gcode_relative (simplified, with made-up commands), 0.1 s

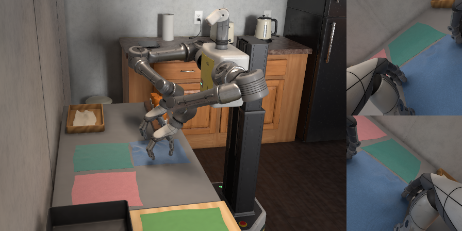R 429 183 42, -5 0 -100, 100 0 -5, 62, tips 12 12 134, 25 90 136, 6 90 135, -11 90 131. L 428 377 42, -5 0 -100, -100 0 5, 62, tips 12 -12 134, 24 -90 135, 6 -90 136, -11 -91 131. Base. Camera 728 1896 853, -21 -90 -38, -98 21 3

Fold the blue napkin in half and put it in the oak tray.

T1 G91 G1 X-0.9 Y-1.0 Z-0.4 A-0.4 B-0.6 C0.0 S62.6
T2 G91 G1 X-1.0 Y-0.5 Z-0.5 A-0.2 B-0.8 C0.1 S61.4
